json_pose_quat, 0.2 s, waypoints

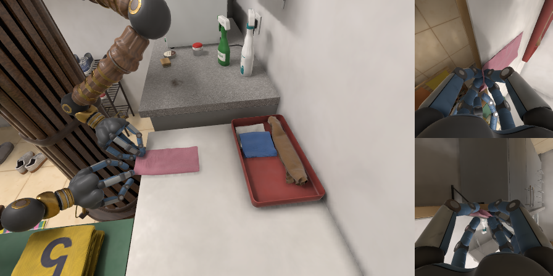R 397 -199 823, 32 83 -45, -51 55 66, 35, tips 0 -27 179, 27 0 179, 0 27 179, -27 0 179. L 398 -105 835, 75 -5 -66, 41 81 41, 3, tips 0 12 178, 14 -3 178, 2 -11 177, -10 2 177. Base. Camera 834 -444 1419, -26 62 -74, 94 33 -5
{"right": {"position": [0.397, -0.199, 0.823], "rotation": [0.274, -0.159, 0.838, 0.445], "gripper": 0.035, "thumb": [0.000, -0.027, 0.179], "index": [0.027, 0.000, 0.179], "middle": [0.000, 0.027, 0.179], "ring": [-0.027, 0.000, 0.179]}, "left": {"position": [0.398, -0.105, 0.835], "rotation": [0.396, 0.286, 0.866, 0.103], "gripper": 0.003, "thumb": [0.000, 0.012, 0.178], "index": [0.014, -0.003, 0.178], "middle": [0.002, -0.011, 0.177], "ring": [-0.010, 0.002, 0.177]}, "base": [0.000, 0.000, 0.000]}

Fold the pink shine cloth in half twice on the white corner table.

{"right": {"position": [0.400, -0.191, 0.820], "rotation": [0.262, -0.168, 0.833, 0.458], "gripper": 0.033, "thumb": [0.000, -0.027, 0.180], "index": [0.026, 0.000, 0.179], "middle": [0.000, 0.026, 0.179], "ring": [-0.026, 0.000, 0.179]}, "left": {"rotation": [0.396, 0.286, 0.867, 0.103], "gripper": 0.000, "thumb": [0.000, -0.006, 0.166], "index": [-0.014, 0.000, 0.159], "middle": [0.000, 0.014, 0.160], "ring": [0.015, 0.000, 0.160]}}
